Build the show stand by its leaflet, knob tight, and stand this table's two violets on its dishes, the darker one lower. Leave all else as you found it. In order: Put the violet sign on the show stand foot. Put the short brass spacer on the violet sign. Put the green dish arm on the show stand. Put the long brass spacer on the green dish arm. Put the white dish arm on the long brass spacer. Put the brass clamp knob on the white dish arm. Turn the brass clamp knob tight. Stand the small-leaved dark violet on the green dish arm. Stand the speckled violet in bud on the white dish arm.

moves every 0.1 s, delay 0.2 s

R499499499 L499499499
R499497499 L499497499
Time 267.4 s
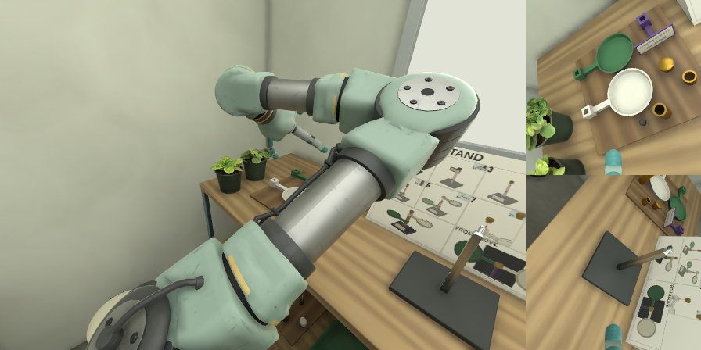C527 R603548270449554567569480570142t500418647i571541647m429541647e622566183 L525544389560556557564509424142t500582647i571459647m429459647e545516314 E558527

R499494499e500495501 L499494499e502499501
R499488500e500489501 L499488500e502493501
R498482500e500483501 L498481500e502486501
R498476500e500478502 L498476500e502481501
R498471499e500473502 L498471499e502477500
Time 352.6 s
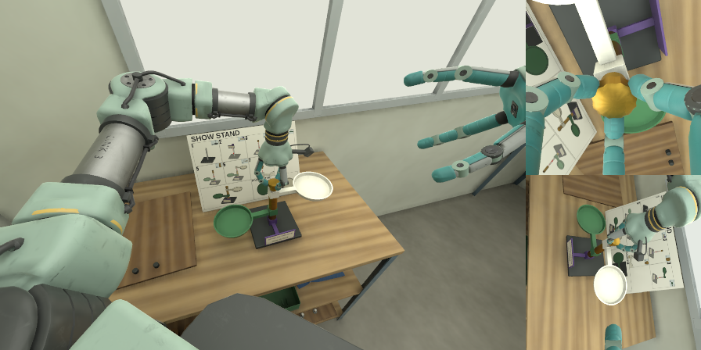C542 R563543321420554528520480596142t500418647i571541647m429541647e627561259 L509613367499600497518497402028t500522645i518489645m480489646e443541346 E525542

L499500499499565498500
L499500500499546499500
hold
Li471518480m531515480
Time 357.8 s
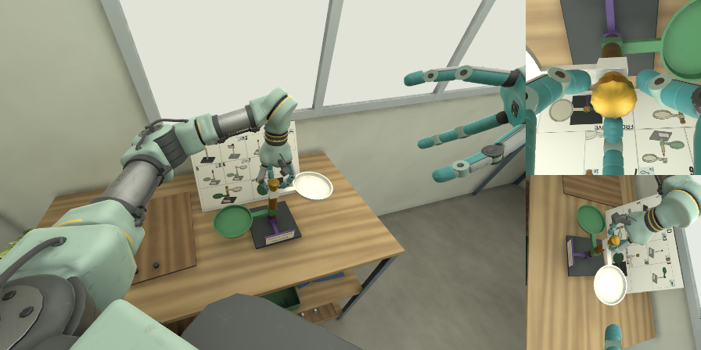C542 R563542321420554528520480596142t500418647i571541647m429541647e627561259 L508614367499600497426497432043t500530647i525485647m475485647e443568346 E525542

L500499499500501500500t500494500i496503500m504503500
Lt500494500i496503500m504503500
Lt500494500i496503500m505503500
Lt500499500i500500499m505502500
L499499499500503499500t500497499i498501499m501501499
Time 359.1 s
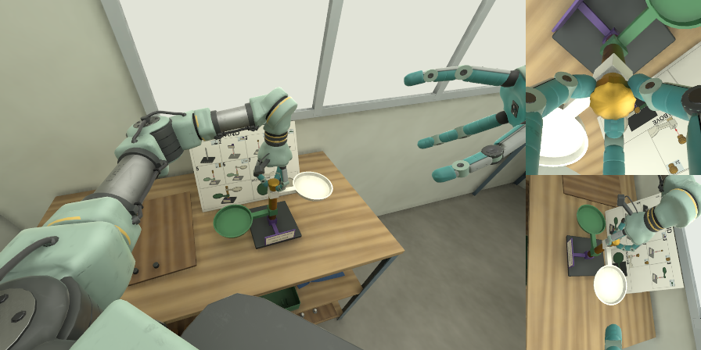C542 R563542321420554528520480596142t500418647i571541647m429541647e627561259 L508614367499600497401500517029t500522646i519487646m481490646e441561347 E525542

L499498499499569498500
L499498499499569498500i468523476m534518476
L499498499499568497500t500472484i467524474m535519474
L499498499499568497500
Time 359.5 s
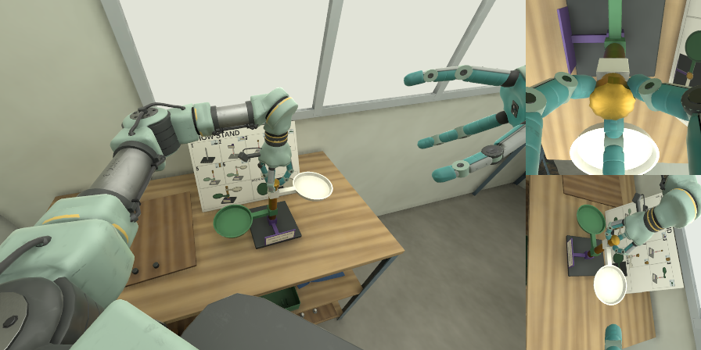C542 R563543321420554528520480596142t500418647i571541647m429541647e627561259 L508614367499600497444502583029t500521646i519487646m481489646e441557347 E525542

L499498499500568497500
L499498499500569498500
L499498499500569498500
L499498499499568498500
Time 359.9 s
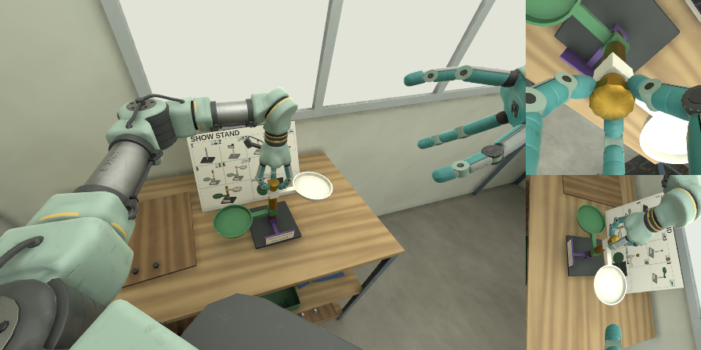C542 R563543321420554528520480596142t500418647i571541647m429541647e627561259 L508614367499600497532503595029t500521646i519487646m480489646e441552347 E525542

L498498499499568498500
L498498499499568498500i469525474m536518473
L498498499499568498500
L499498499499568498500
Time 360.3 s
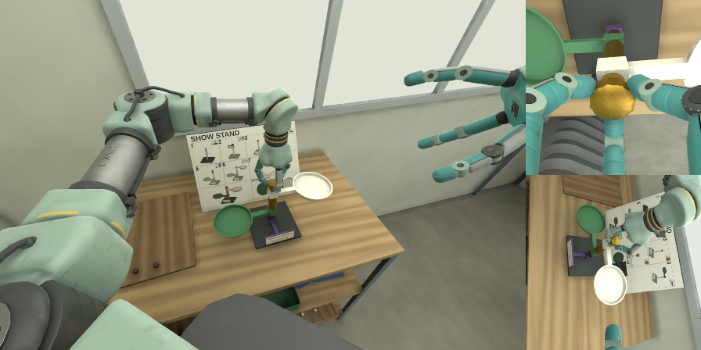C542 R563543321420554528520480596142t500418647i571541647m429541647e627561259 L508614367499600497586502551028t500521646i518487646m480490646e441548347 E525542

L499498500499569498500
L499498500499569498500
L499498500499569498500i470525475m537517473
L499498500499568498500
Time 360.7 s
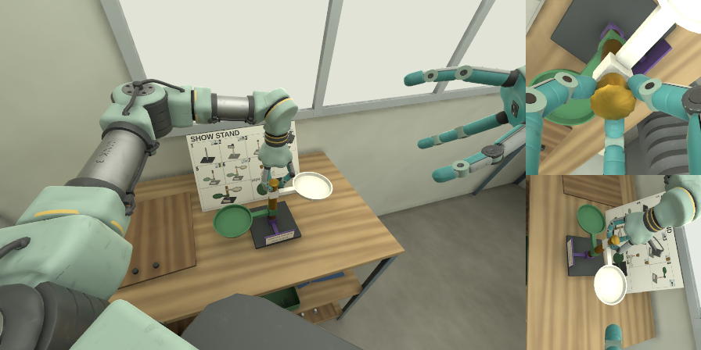C542 R563542321420554528520480596142t500418647i571541647m429541647e627561259 L508614367499600497593500463028t500522646i518487646m480490646e442545347 E525542

L499498500500568498500
L499498500499568498500
L499498500499569498500
L499498500499569498500
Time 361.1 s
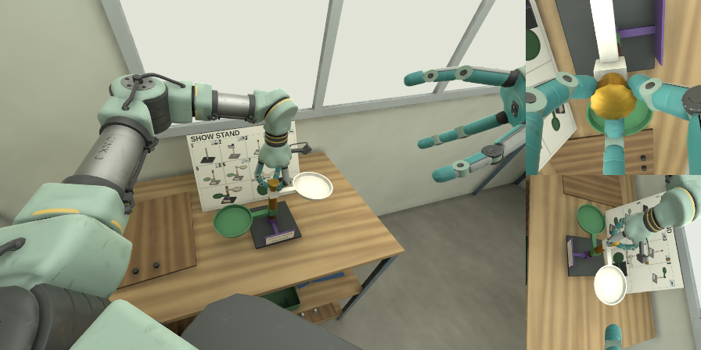C542 R563543321420554528520480596142t500418647i571541647m429541647e627561259 L508614367499600497546498411028t500522646i519488646m480490646e442542346 E525542

L499498499500568498500
L499498499500565498500
L500498499500546498500i469524476m536516474
hold
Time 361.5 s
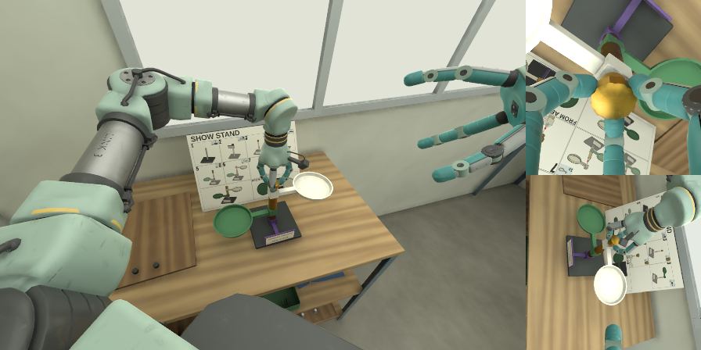C542 R563543321420554528520480596142t500418647i571541647m429541647e627561259 L508614367499600498459498409028t500522646i519488646m481490646e443539346 E525542

L500498499500508500500
hold
hold
hold
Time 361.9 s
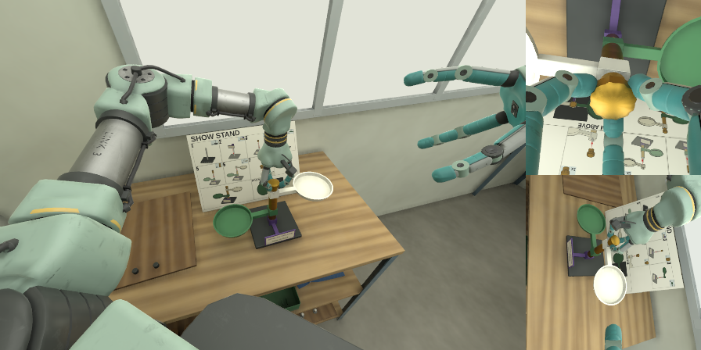C542 R563542321420554528520480596142t500418647i571541647m429541647e627561259 L508614367500600497440498420028t500522646i520488646m482489646e443539346 E525542

hold
L500497499t500477489i474518483m528513482
L500497499500497500500t500492497i491507496m510505496
L500497499500478501500t500501500i501500500m499500500
L500498499500456501500t500502500i501499500m498499500
L500499498500440502500t500502500i502498500m498498500
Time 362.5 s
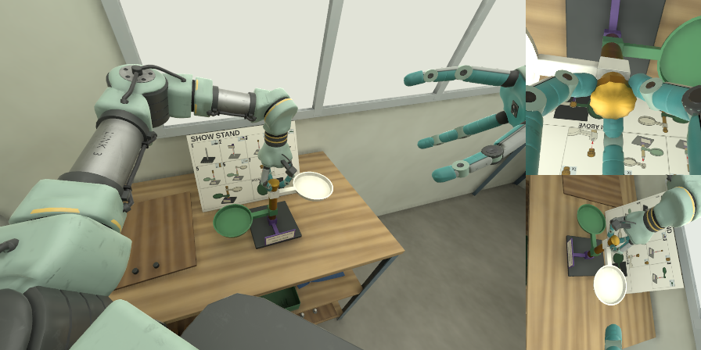C542 R563543321420554528520480596142t500418647i571541647m429541647e627561259 L508614367499600497442498418030t500523647i521488646m481489646e443539346 E525542

L499499498500434502500t500503499i502498499m497498499
L499499498500432502500t500503499i503498500m495498500e500512502
L499499499501431502500m496498500
L499499499501431502500
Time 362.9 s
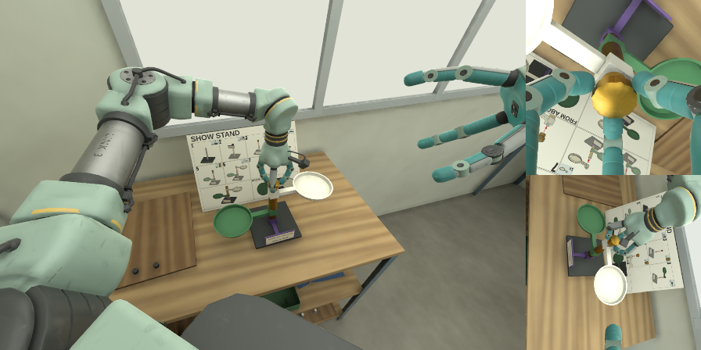C542 R563543321420554528520480596142t500418647i571541647m429541647e627561259 L508614367499600497517497401039t500528646i524486646m477486646e443541346 E525542

L499499499501432502500
L499499498500432502500
L499499498500432502500
L499499498500432502500
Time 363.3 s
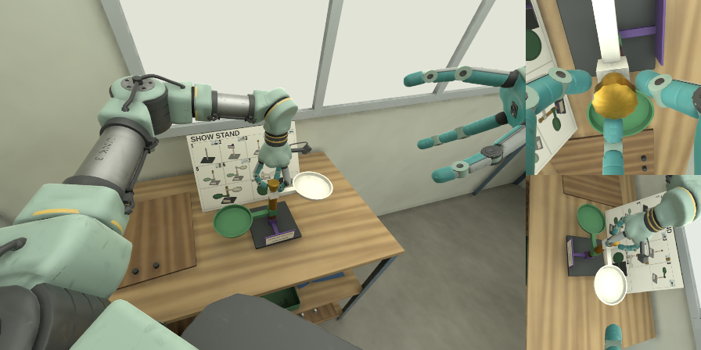C542 R563543321420554528520480596142t500418647i571541647m429541647e627561259 L508614367499600497577499437042t500529646i525486646m475485646e442544347 E525542

L499499499501432502500
L499499499501432502500
L500499499501432502500
L500498499500431502500
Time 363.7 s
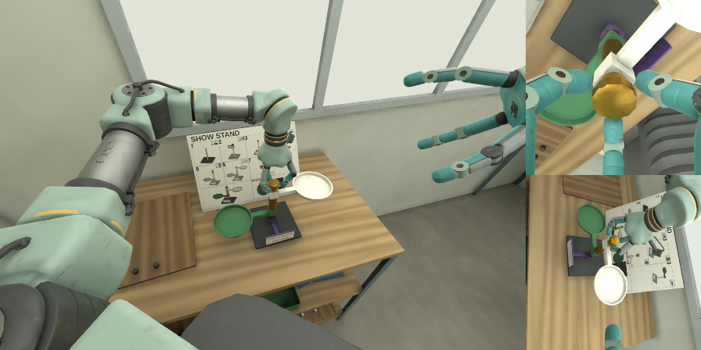C542 R563543321420554528520480596142t500418647i571541647m429541647e627561259 L508614367500600497599501512042t500529646i525486646m475485646e441548347 E525542

L499499499500431502500
L499499499500432502500
L499499498501432502500
L500499498501432502500e503515501
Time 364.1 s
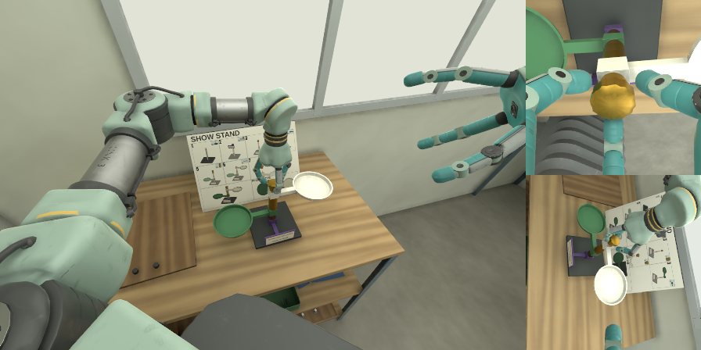C542 R563543321420554528520480596142t500418647i571541647m429541647e627561259 L508614367500600497559503581042t500529646i525486646m475485646e441551347 E525542

L500498498500432502500
L499499499500432502500
L499499499500432502500
L499499499500431502500
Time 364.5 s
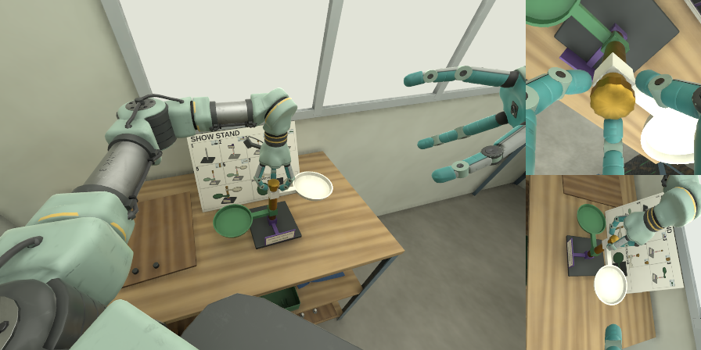C542 R563543321420554528520480596142t500418647i571541647m429541647e627561259 L508614367500600497482503598042t500529646i525486646m475485646e441556347 E525542

L500499499500431502500
L500498499500432502500
L500499499500432503500
L499499498500432503500
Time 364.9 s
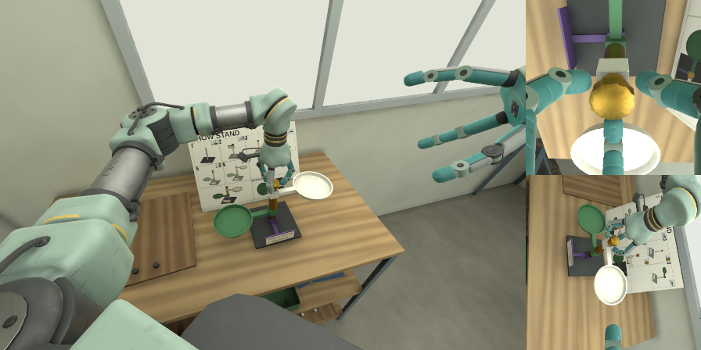C542 R563543321420554528520480596142t500418647i571541647m429541647e627561259 L508614367500600497416502554042t500529646i525486646m475485646e441560347 E525542

L499499498500432502500e506519499
L500498498501432502500
L500499499501436502500
L500499499501454502500
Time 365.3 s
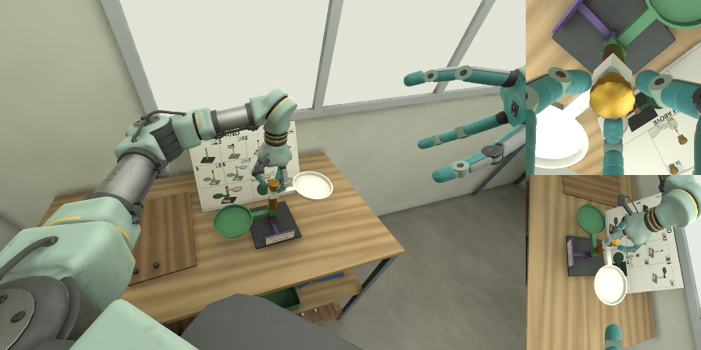C542 R563543321420554527520480596142t500418647i571541647m429541647e627561259 L508614367500600497406499467042t500529646i525486646m475485646e442566347 E525542

L499499499500476501500
L499499499500492500500
hold
hold
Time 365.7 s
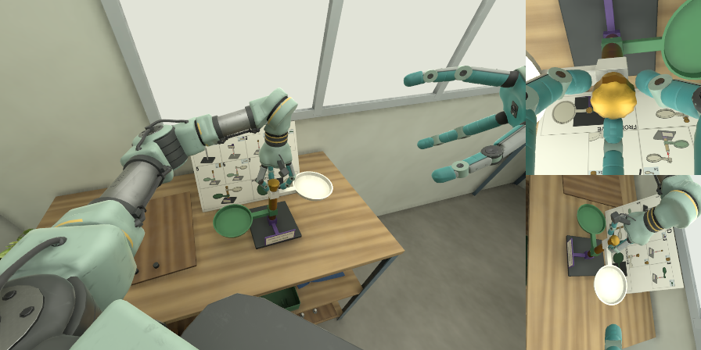C542 R563543321420554528520480596142t500418647i571541647m429541647e627561259 L508614367499600497426497433042t500529646i525486646m475485646e443568346 E525542

hold
Lt500496500i496502500m504502500
L499498498500501500500
Lt500496500i496502500m504502500
Lt500496500i496502500m504502500
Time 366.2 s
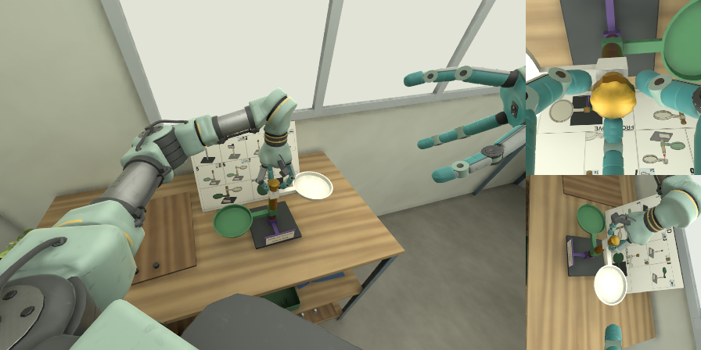C542 R563543321420554528520480596142t500418647i571541647m429541647e627561259 L508614367499600497426498433039t500527646i523487646m476486646e443569346 E525542

Lt500496500i501500500m504502500
L500499499500504500500t500500501i499501500m500501500
L500499499500522499500t500490495i485509493m513508493
L500499499500543499500t500481490i474515485m524514486
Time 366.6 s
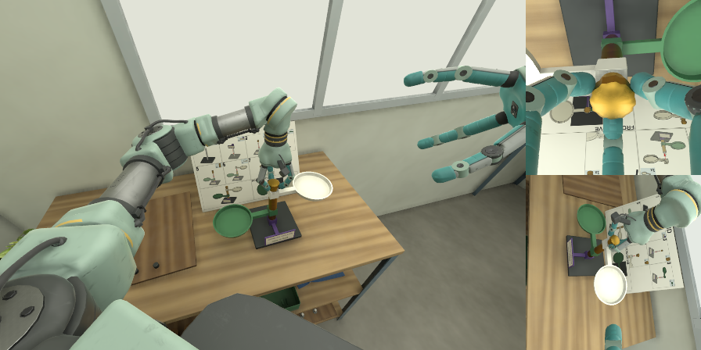C542 R563543321420554528520480596142t500418647i571541647m429541647e627561259 L508614367499600497426498433034t500524647i522487647m479488647e443568346 E525542

L499499499500559498500t500479489i474516484m526514485
L499498499500566498500i476516485m525512486
L499498499500568498500
L499498499499568498500t500481491i476517485
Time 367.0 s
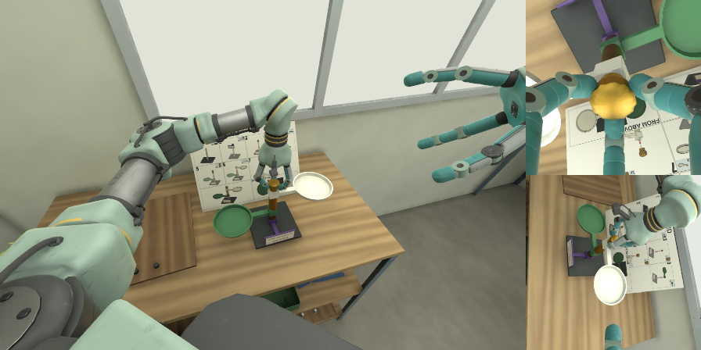C542 R563543321420554528520480596142t500418647i571541647m429541647e627561259 L508614367499600497401499487030t500523646i519487646m480490646e442564347 E525542

L499498499499568498500
L499498499499568498500
L499498499500568497500
L499498499500568497500t500480490i474518483m526513484
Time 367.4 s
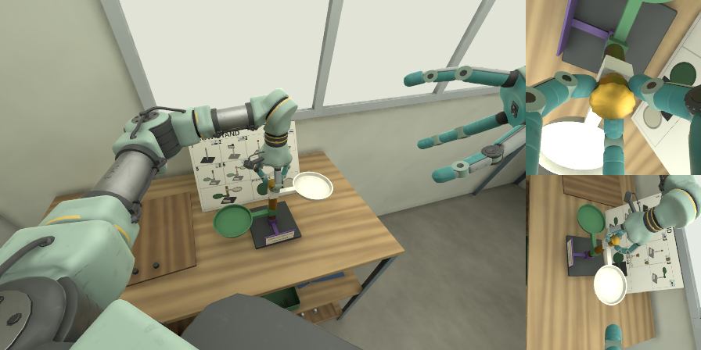C542 R563543321420554528520480596142t500418647i571541647m429541647e627561259 L508614367499600497422501563030t500522646i519487646m480489646e441559347 E525542

L499498499500569498500t500481491i476518484m525512485
L499498499499569498500t500478489i473519481m528514482
L499498499499568498500t500476487i470521478m531516479
L499498499499568498500t500474486i467523475m534517476
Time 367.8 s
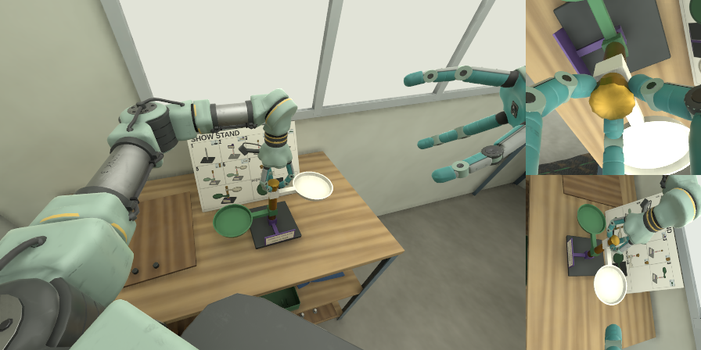C542 R563543321420554528520480596142t500418647i571541647m429541647e627561259 L508615367499600498482502598030t500522645i519487646m481489646e441554347 E525542

L498498499500568497500
L498498499500569497500t500474486
L498498499499568498500
L498498500499568498500
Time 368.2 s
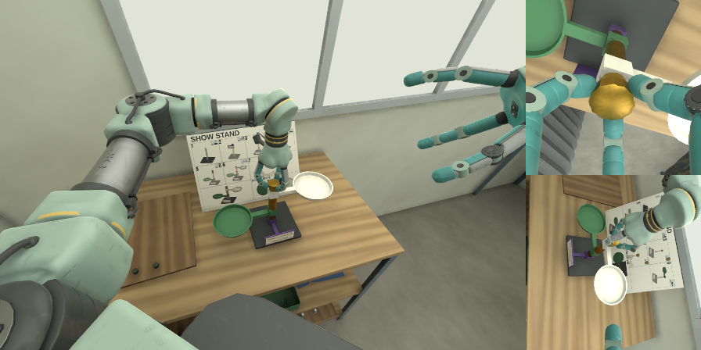C542 R563543321420554528520480596142t500418647i571541647m429541647e627561259 L508615367500600498567502574029t500522645i519487646m481489646e441550347 E525542

L499498500499568498500
L499498500499569498500
L499498500500569498500
L499498500499568498500
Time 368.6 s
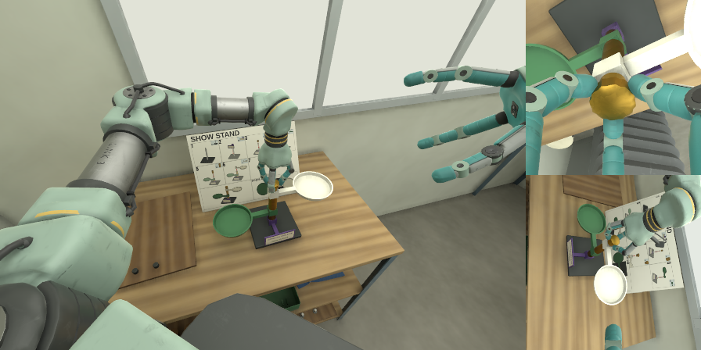C542 R563543321420554528520480596142t500418647i571541647m429541647e627561259 L508615367499600497600501502029t500522645i519488646m481489646e442546347 E525542

L499498500499568498500
L499498500499568498500
L499498500499569498500
L499498500499569498500
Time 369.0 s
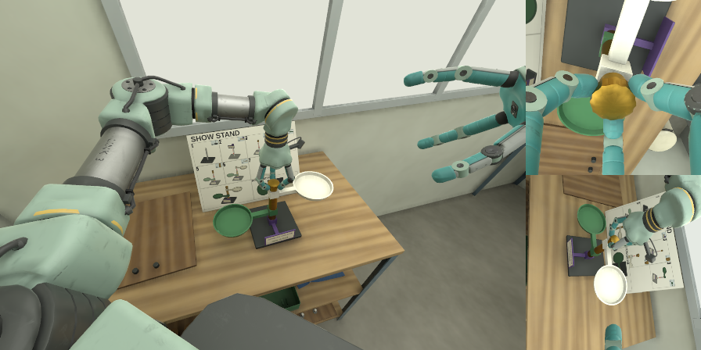C542 R563543321420554528520480596142t500418647i571541647m429541647e627561259 L508615367499600497571499429029t500522645i519488646m481489646e442543347 E525542

L499498500499568498500
L500498499499568498500
L500498499499568498500
L500498499500565498500
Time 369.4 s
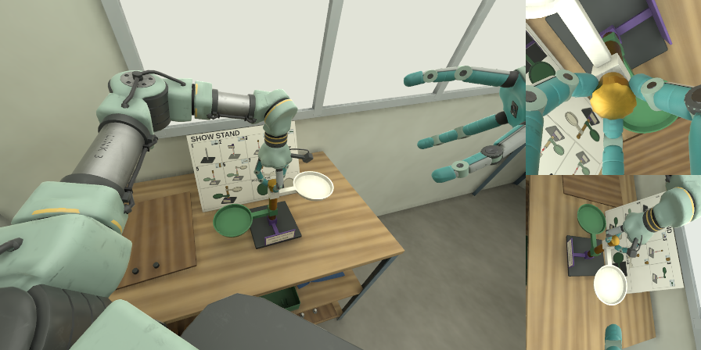C542 R563543321420554528520480596142t500418647i571541647m429541647e627561259 L508615367499600497497497400029t500523646i520489646m482489645e443540346 E525542

L500498499500546498500
L500498499500525499500
hold
hold
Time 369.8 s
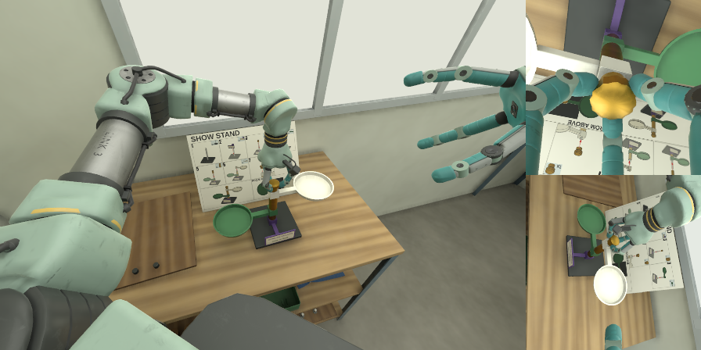C542 R563543321420554527520480596142t500418647i571541647m429541647e627561259 L508615367500600497441498419029t500523646i520489646m482489645e443539346 E525542

Lt500473485i466519476m532518477
hold
L500497499t500485494i481511491m518510491
Lt500500501i500501500m501500500
L500497499500487501500t500501500i501500500m499499500
L500498498500466501500t500502499i502499499m498499499
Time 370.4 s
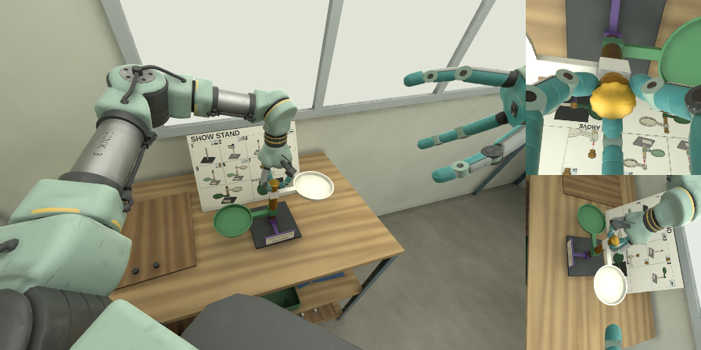C542 R563543321420554528520480596142t500418647i571541647m429541647e627561259 L508615367500600497440498420030t500523646i521489646m482489646e443539346 E525542

L500499498500446502500t500503499i502498499m497499499
L499499498500436502500m498499500e500512502
L498500498500432502500m498499500
L498500499501431502500t500499500
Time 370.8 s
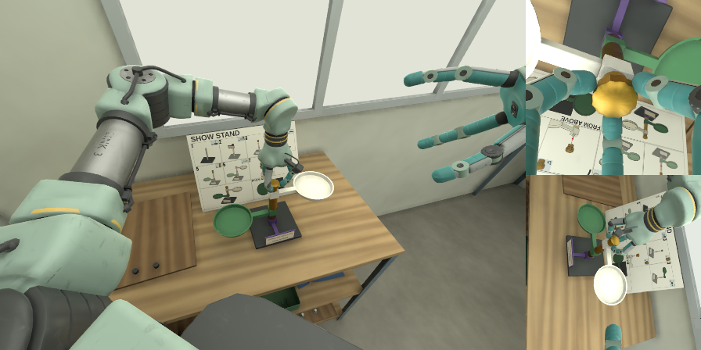C542 R563543321420554528520480596142t500418647i571541647m429541647e627561259 L508614367500600497477497403037t500527646i523488646m479487645e443540346 E525542

L499499499501431502500t500500501i501499500m498499500
L499499499500431502500i501499501m498499501
L500498499500431502500t500502500i501499501m498499501
L499499499500431502500i501499501m498500501
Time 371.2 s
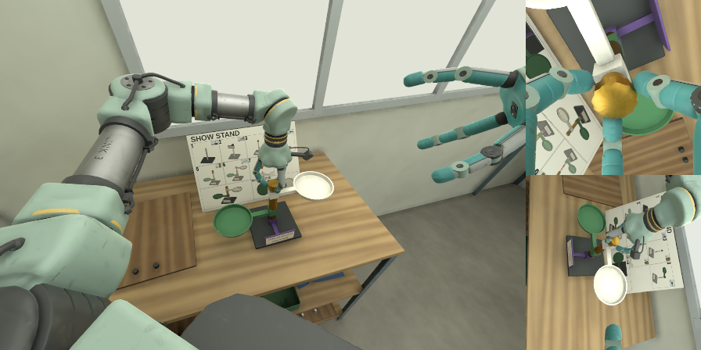C542 R563543321420554528520480596142t500418647i571541647m429541647e627561259 L508615367500600497564498423040t500528647i525487646m477486646e442544347 E525542

L499499498501431502500t500501500i500499500
L499499498501431502500m499500500
L500499498501431502500
L500499499500431502500
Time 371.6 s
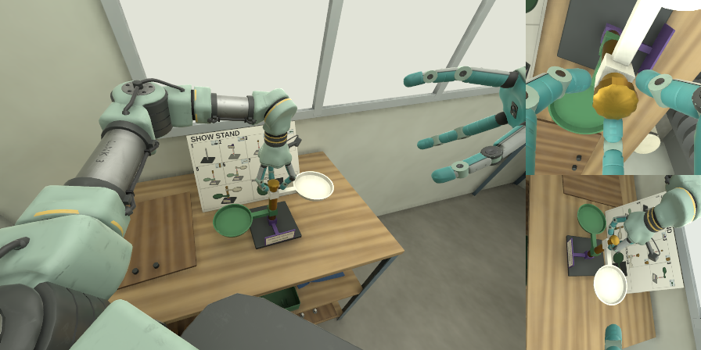C542 R563543321420554528520480596142t500418647i571541647m429541647e627561259 L508615367500600497600500494043t500529647i525485647m475486647e441547347 E525542

L499499499500431502500
L499498499500431502500
L499499499500431502500
L500499499501431503500
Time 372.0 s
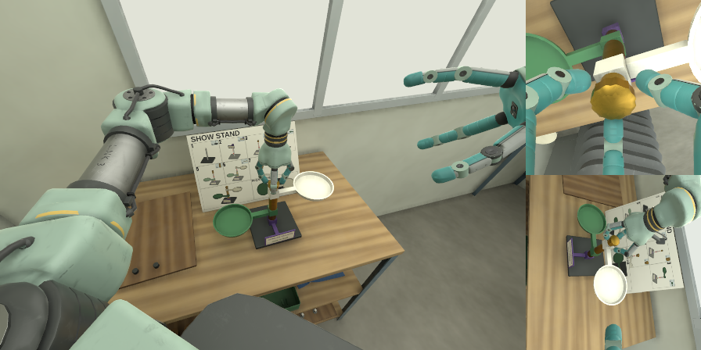C542 R563543321420554528520480596142t500418647i571541647m429541647e627561259 L508615367500600497579502561043t500529647i525485647m475485646e441550347 E525542

L499499498500431503500
L500498498501431502500
L499499499501431502500
L500499499501431502500
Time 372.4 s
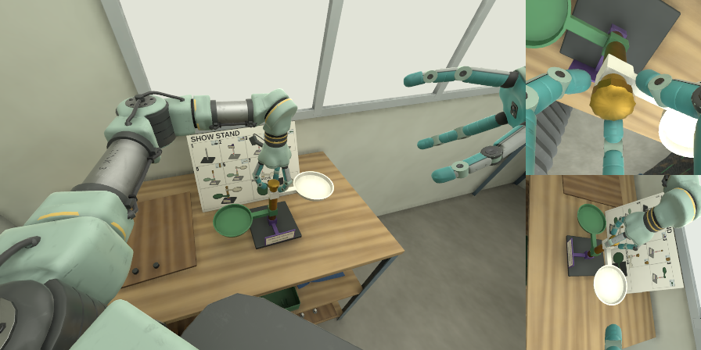C542 R563543321420554528520480596142t500418647i571541647m429541647e627561259 L508615367499600497509503600043t500529647i525485647m475485646e441554347 E525542

L499499499500443502500
L500498499500465501500
hold
hold
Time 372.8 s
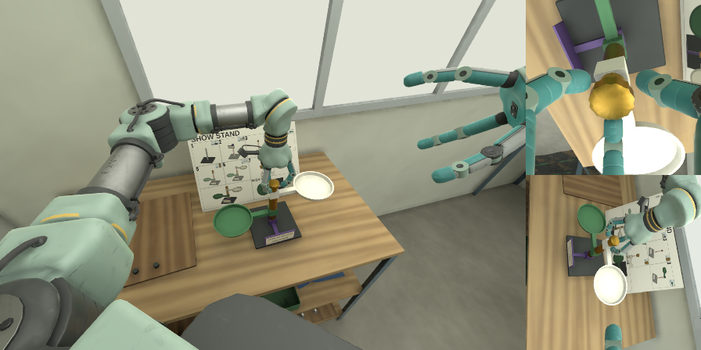C542 R563543321420554528520480596142t500418647i571541647m429541647e627561259 L508615367499600497436502577043t500529647i525485647m475485646e441557347 E525542

L499499498
hold
Lt500496500i497502500m503502500
L499499499500501500500t500495500i496502500m504502500
Lt500495500i496502500m504502500
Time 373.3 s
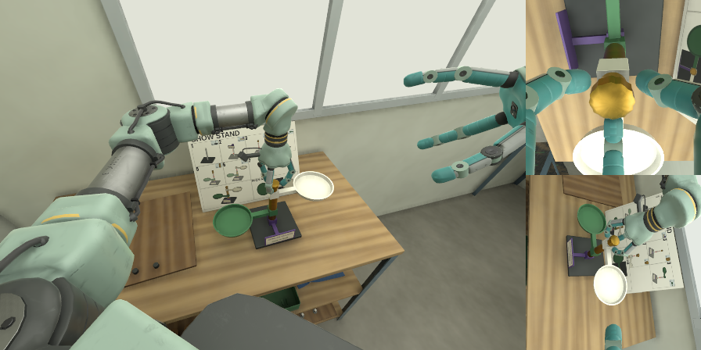C542 R563543321420554528520480596142t500418647i571541647m429541647e627561259 L508615367499600497433502574043t500529647i525485647m475485646e441557347 E525542

Lt500495500i496502500m504502500
Lt500495500i496503500m500501500
Lt500499499i498501499m501501499
L500499499500504500500t500489495i485509493m515509493
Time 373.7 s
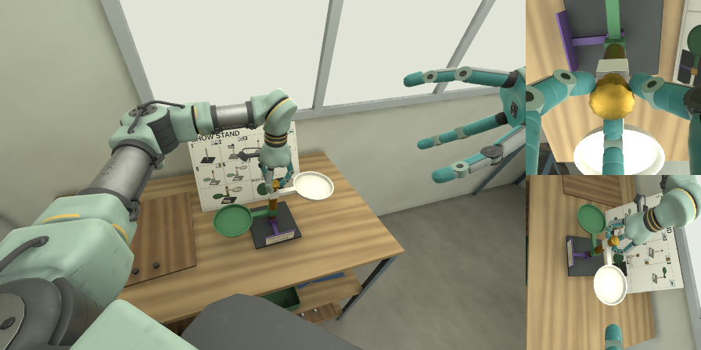C542 R563543321420554528520480596142t500418647i571541647m429541647e627561259 L508615367499600497434502575033t500523647i521488647m478487647e441557347 E525542

L500499499500520499500t500478488i473516482m528516483
L500498499500539498500t500475487i470518480m531518480
L500498499500554498500i470518480
L500498499500560498500t500476487i470518480m531516480e502492500
L500498499500562498500t500475486i470519479m532516479
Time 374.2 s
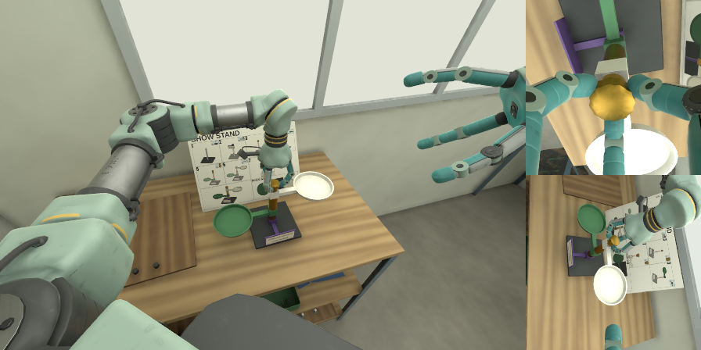C542 R563543321420554528520480596142t500418647i571541647m429541647e627561259 L508615367500600497457503590029t500521646i519488646m480489646e441555347 E525542

L500498498500562498500i470519478m533517478
L499497498500562498500t500474486i469520478
L499497498500562498500i469520477m534517477
L499498498499563498500t500474485m535517476
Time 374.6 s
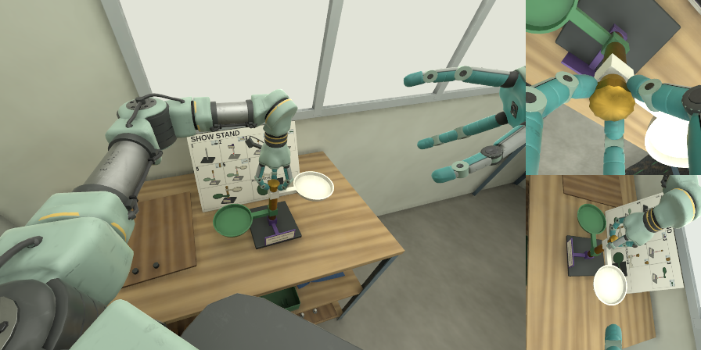C542 R563543321420554528520480596142t500418647i571541647m429541647e627561259 L508615367499600497528503596029t500521646i519488646m479489646e441552347 E525542

L499498498499563498500i469521476m535517475
L499497498499562498500
L499497498500562498500
L499497498500562498500
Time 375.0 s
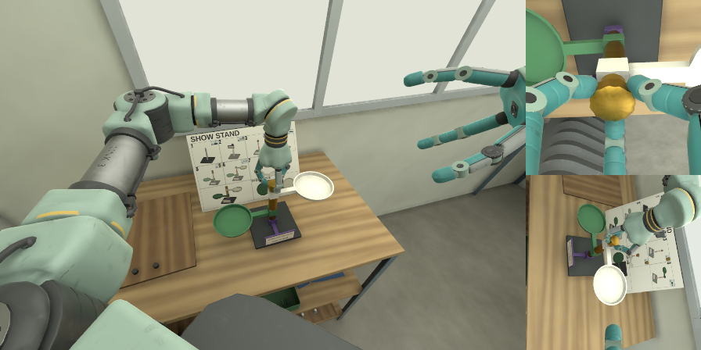C542 R563543321420554527520480596142t500418647i571541647m429541647e627561259 L508615367499600497586502551029t500521646i518488645m479490646e441548347 E525542

L498497498499559498500
L498497499499542499500t500473484i470522477m536515475
L498497499499523499500
hold
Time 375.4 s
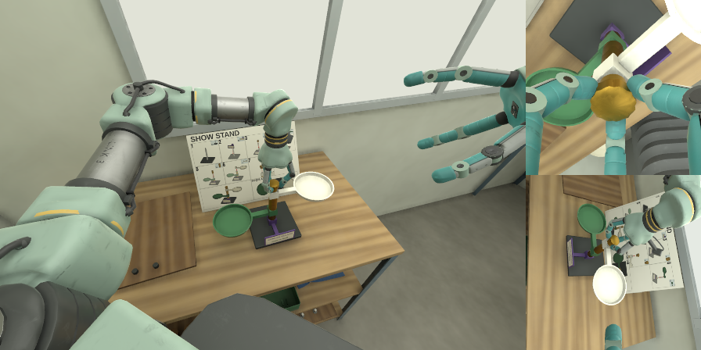C542 R563543321420554527520480596142t500418647i571541647m429541647e627561258 L508615367499600497598500478028t500521646i517488645m478491646e442545346 E525542

hold
L498497499500500500500i472523478m538514475
hold
hold
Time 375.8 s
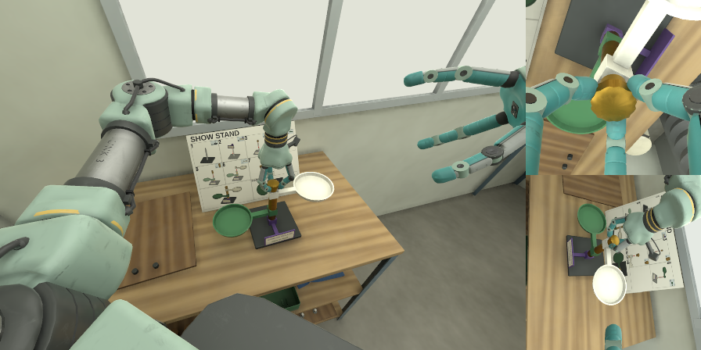C542 R563543321420554528520480596142t500418647i571541647m429541647e627561259 L508615367499600497596500471028t500521646i517488645m478491646e442545347 E525542

L498497499500518499500
L498497499500537499500
L498497499500551498500i472524478m538513475
L498497499499552498500
L498497499499538499500
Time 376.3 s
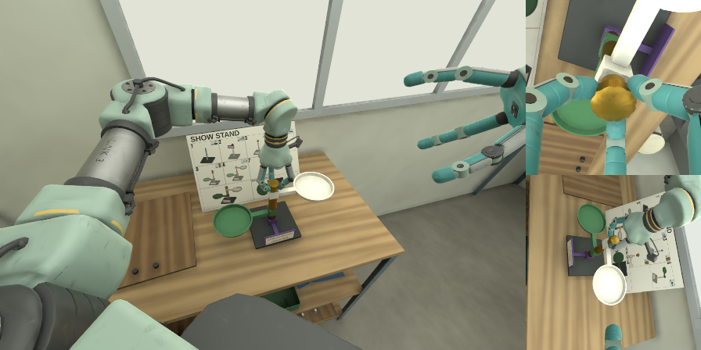C542 R563543321420554528520480596142t500418647i571541647m429541647e627561259 L508615367499600498586499448028t500521646i517488645m478491646e442544346 E525542

Lt499473484i473525478m539512474
hold
Lt499473484i475526478m540510474
hold
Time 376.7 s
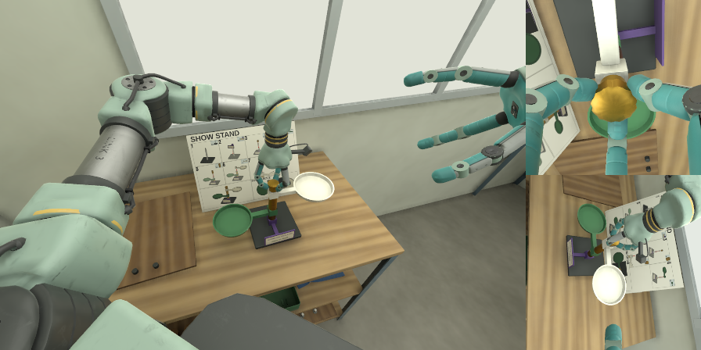C542 R563543321420554528520480596142t500418647i571541647m429541647e627561259 L508615367499600497559498419028t500521646i516487645m478492646e442543346 E525542

Lt499473484i475527478m541509474
L497497499500509499500
L497497499500523499500
L497497499500528499500t499473484i476528478m541508473
L498497499500521500500
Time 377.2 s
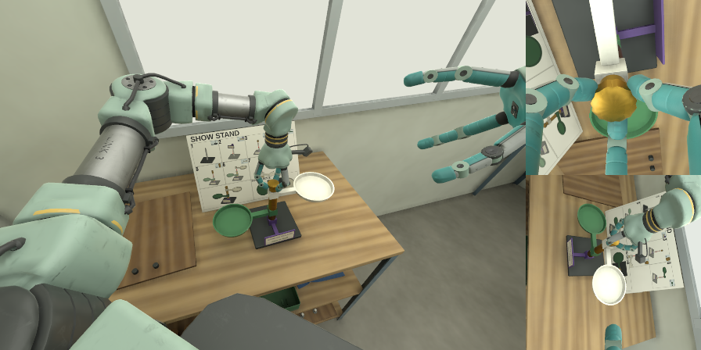C542 R563543321420554528520480596142t500418647i571541647m429541647e627561259 L508615367500600497555498416028t500521646i516487645m478492646e442543346 E525542

L497497499500511500500
Lt499473484i477530478m542507473
Lt499473484m542506473
Lt499473485
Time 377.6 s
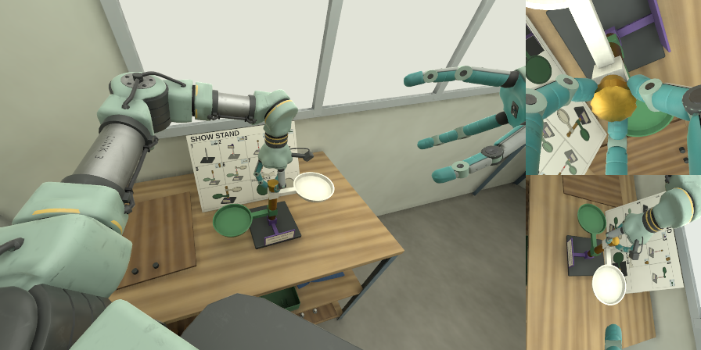C542 R563543321420554528520480596142t500418647i571541647m429541647e627561259 L508615367499600497536498407028t500521646i516486645m478492646e442542346 E525542

Lt499479489i479523483m535507480
Lt500493497i493508496m512503496
L498495500t500501500i501500500m499500500
L498488499t500502500i502500500m499498500
L498481499t500502500i502499500m498497500
